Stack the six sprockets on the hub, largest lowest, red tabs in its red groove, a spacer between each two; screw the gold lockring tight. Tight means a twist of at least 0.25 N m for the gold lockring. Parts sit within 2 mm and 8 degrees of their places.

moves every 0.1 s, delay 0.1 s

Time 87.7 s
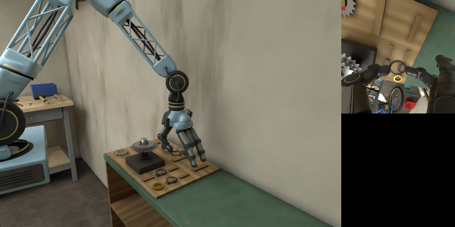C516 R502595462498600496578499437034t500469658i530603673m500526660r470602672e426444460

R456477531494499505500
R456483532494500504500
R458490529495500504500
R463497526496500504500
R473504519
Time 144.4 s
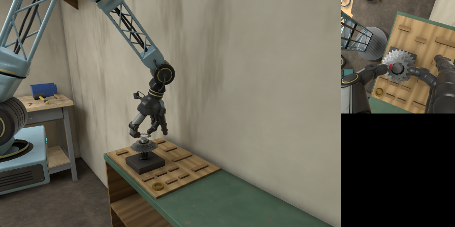C516 R470586482469594512562510578048t500463660i530600674m500534661r470610669e423436435

hold
hold
R501504500499499499500
R501508500
R501510500500500499500
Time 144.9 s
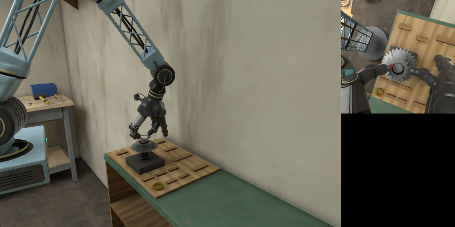C516 R470588482469595512561510578048t500463660i530600674m500534661r470610669e424437435

R501508500
R500505500
R500503500
R499502500500500499500
R499501499
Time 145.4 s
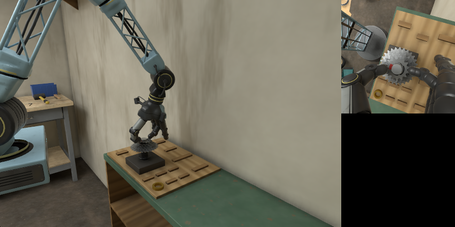C516 R471591482470595512562510578048t500463660i530600674m500534661r470610669e427438436

R498500499501500498500
R498500499502500498500
R498500499502500497500
R500501499502500497500
R500501500502500497500
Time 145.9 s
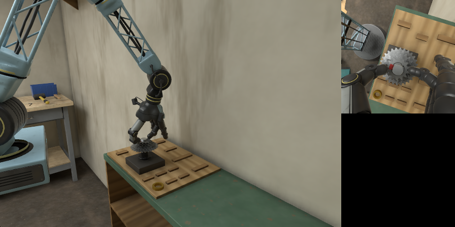C516 R470591482474596514562505578048t500463660i530600674m500534661r470610669e424437435

hold
R500500500501500499500
Rm500497499
R500499500t500501500m500499500
R500498500t500500501m500500501
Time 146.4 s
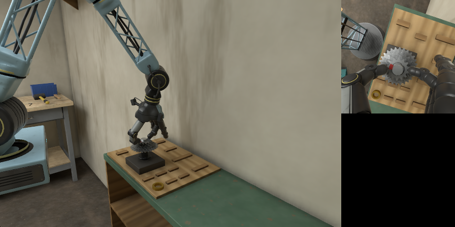C516 R470592482476596516562502578048t500463660i530600674m500534661r470610669e423436434

R500497500t500499501m500501501
R501497500t500498502m500502502
Rt500499501i500510494m500502503r500506496
Ri500516490r500510492
Ri500516489m500501501r500510492
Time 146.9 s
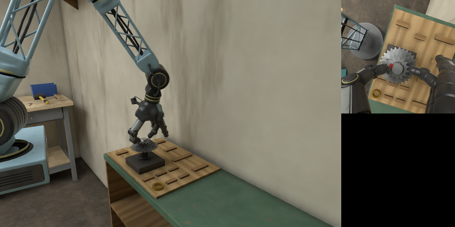C516 R470591482476596516562502578052t500462662i530605671m500537664r470613667e423436433

Ri500514489r500509493
R499498498500499500500t500501497i500511491m500499497r500507494
R496491488501493498500t500501498i500507494m500498500r500503497
R492485476502485495500t500505497i500499501m500491498r500499500
R492487468503475493500t500501498i500501499m500499500r500501498
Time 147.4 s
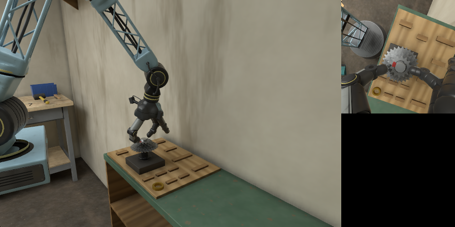C516 R469588478477596516556500583050t500463660i530624658m500536663r470622659e420434432

R493493465503466491500t500503500i500498502m500494497r500502498
R497498466503462490500t500506499i500494505m500489495r500501500
R499501467503461490500t500509498i500492506m500484493r500496503
R502504468502460491500t500498499i500503497m500506500r500505496
R506507469500459491500r500507494
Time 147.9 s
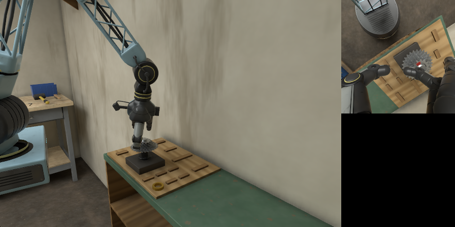C516 R468586460486599510492489599027t500470657i530617663m500521657r470617663e410430424

R510510470499458491500
R514514471499456492500
R519520472498455493500
R525529475497459493500t500499500
R528536479497467494500i500501500
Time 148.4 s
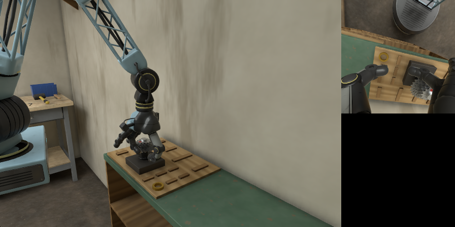C516 R476594444496600502420495560046t500464657i530624657m500534660r470624657e414431418

R525539486498482497500
R519537492
R511530497
R504522499
R501511500
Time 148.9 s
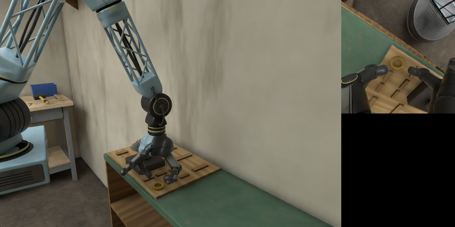C516 R487613438499600500408499540047t500464658i530625657m500534660r470624657e435442415

hold
hold
hold
R500503500500500499500
R499506499
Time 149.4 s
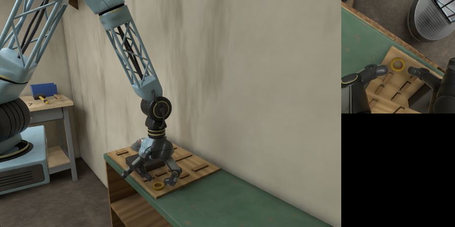C516 R487615438500600500409500540047t500464658i530625657m500534660r470624657e438443416

R499507500
R500506500
R500505500
R500504500
R500503500
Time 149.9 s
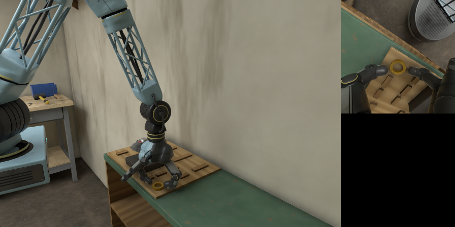C516 R487618438500600500409500540047t500464658i530625657m500534660r470624657e440445417

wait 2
Rt500501500m500498500
Rt500504500m500495500
Rt500508500m500491500
Rt500510500m500489500
Rt500510500m500495500
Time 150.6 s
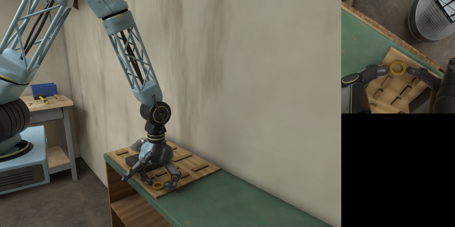C516 R487618438500600500409500540040t500467658i530625657m500529660r470624657e441445417

Rt500500499m500499499
Rt500501498i500498502m500495497r500498502
Ri500494505m500494497r500495504
Rt500502499i500493506m500494498r500493506
Ri500494505r500494505
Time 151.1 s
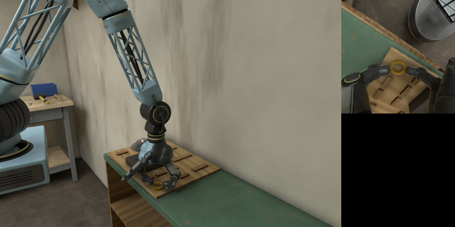C516 R487618438500600500409501540034t500469657i530623659m500527659r470622659e441445417

Ri500493505r500493505
Rr500495503
Rt500503499i500495504r500496503
R500499500i500494504r500494504
R500497500i500496503
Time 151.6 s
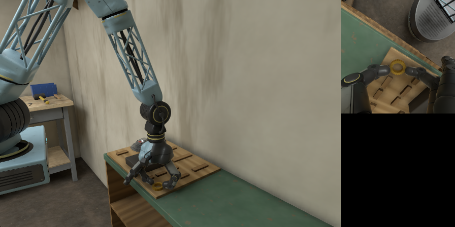C516 R487618438500600500409500540034t500469658i530613666m500526659r470614666e441445417

R500495500t500504499i500499500r500496502
R500492499i500498501m500494498r500496503
R500489500t500505498i500496502m500493498r500494503
R500488500i500493504m500492497r500493504
R500492500i500492505
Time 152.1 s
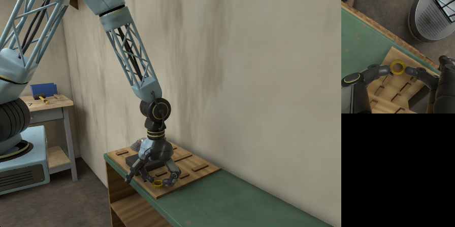C516 R487615438500600500409501540034t500469658i530608669m500526660r470607671e438443416

Ri500492504r500493503
hold
Ri500496502r500494503
R499498501i500496502m500492497
R498486504500496500500
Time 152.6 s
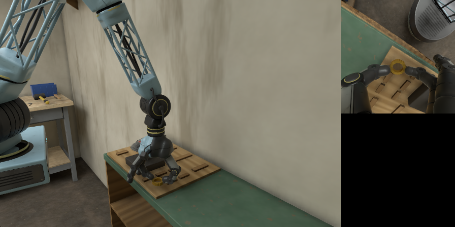C516 R487613438500600500408501540034t500469658i530598675m500526660r470597675e436442416

R497472510500490500500
R493464521501481500500
R489463532501473501500e469484502
R487466539500468501500
R485470545500466501500
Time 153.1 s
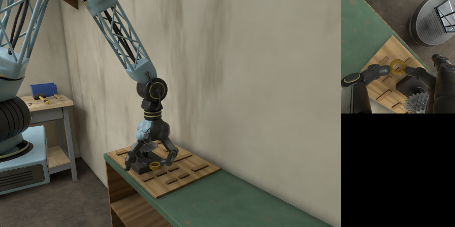C516 R483599447500600500401500515034t500469658i530595676m500526660r470595676e424435415

R484475547501466502500
R484479547501467502500
R486485544501473501500
R488491538501480501500
R491499528501487501500
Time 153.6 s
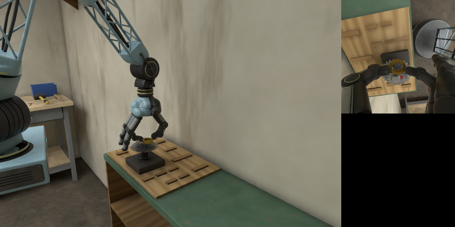C516 R474585471499600500410499456034t500469658i530595676m500526660r470595676e416432419

R494504519501494501500
R497503510501498500500
R499501503501499500500
hold
hold
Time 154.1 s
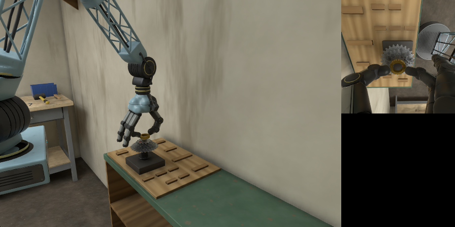C516 R471586480498600500417499444034t500469658i530595676m500526660r470595676e418433421

hold
R499501501
R498502503500501499500
R497502505
R497502504500500499500
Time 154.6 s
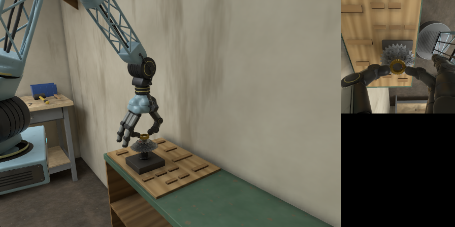C516 R471586481498600501417499445034t500469658i530595676m500526660r470595676e418433422

R499504501
R500506500
R500505500
R500503500
R500502500
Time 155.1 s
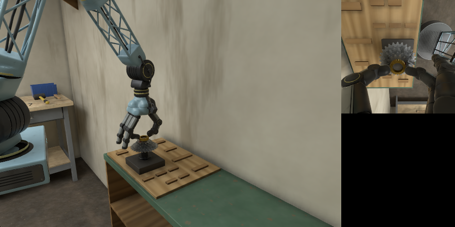C516 R470589482499600501417500445034t500469658i530595676m500526660r470595676e420433423

R500502500m500493498
R500500500t500505498
Rm500492497
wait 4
R500500500500503499500m500493497
R500500500500519499500
R500500500499536499500m500494498
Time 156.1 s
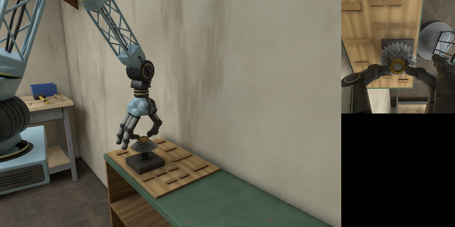C516 R470589482500600501416500446034t500470658i530595676m500526660r470595676e420433423

R501500501499544500500m500493498
R501500500500545500500t500506498m500491497
R501500500500545499500t500507497m500490496
R500500500500545499500t500508497m500488495
R501500500500544500500m500487494
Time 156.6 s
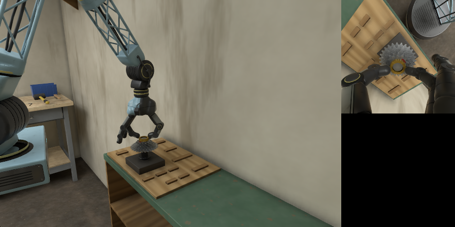C516 R470589482501600500402501522034t500470658i530595676m500526660r470595676e416432429

R501500500500544500500t500510496m500486494
R501500500500545500500
R500500500500545500500
R500500500501544500500
R500500500500544500500
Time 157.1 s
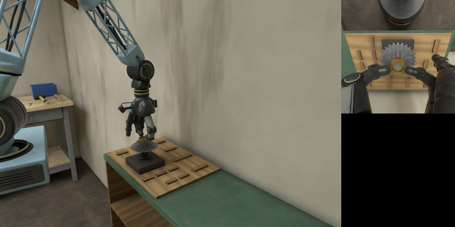C516 R471589482501600500452501588033t500470658i530595676m500526660r470595676e412432434

R500500500500545500500
R500500500500545500500
R500500500500545499500
R500500500500545499500
R501500500501544500500
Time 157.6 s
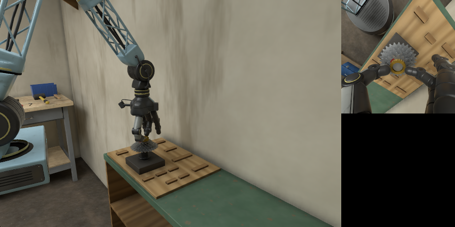C516 R471589481501600500535500594033t500470658i530595676m500526661r470595676e410431439

R501500500501544500500
R501500500500545500500
R501500500500545499500
R501500500500545499500
R501500500500545500500
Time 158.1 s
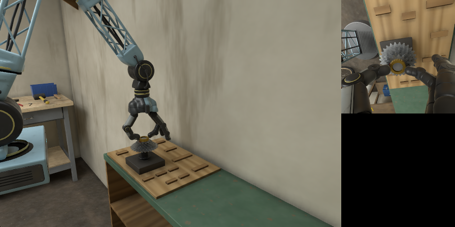C516 R471589481500600500594500534033t500470658i530595676m500526661r470595676e407431443

R501500500500545500500
R501500500500544499500
R500500500500544499500
R501500500500545499500
R501500500500545499500
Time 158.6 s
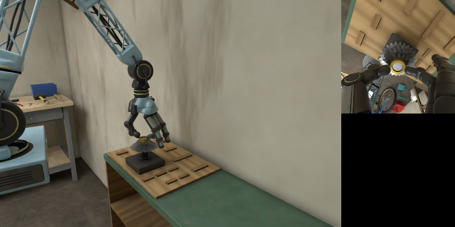C516 R470589481500600500588500452033t500470658i530595676m500526661r470595676e404431447

R501500500500545499500
R501500500500545500500
R501500500500545500500
R501500500500544499500
R501500500500544499500
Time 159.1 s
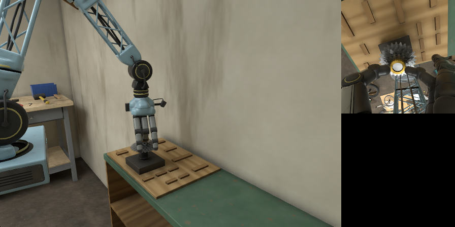C516 R470589481500600500520500402033t500470659i530595676m500526661r470595676e401432452

R501500500500545500500
R501500500500545500500
R501500500500542500500
R501500500500526500500
hold
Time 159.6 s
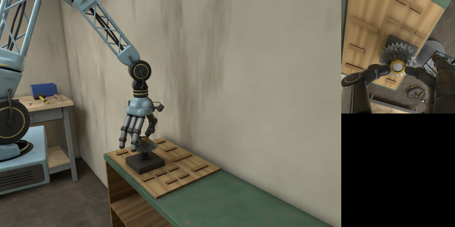C516 R470589481501600500440501420033t500470659i530595676m500526661r470595676e397433458

hold
hold
R501500500500498500500t500505498m500493497
R500500500500493500500t500499500m500499500
R500500499500478500500m500501500
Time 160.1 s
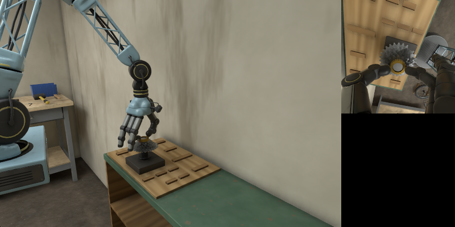C516 R470589481501600500436500423033t500470659i530595676m500526661r470595676e397433459

R500501499500462500500
R501501499500455500500t500498500m500502500
R501500499500454500500t500498500m500502500
R500499499500455500500t500495500i500507497m500505500r500507497
R500500499500456500500t500497500i500517491r500517491
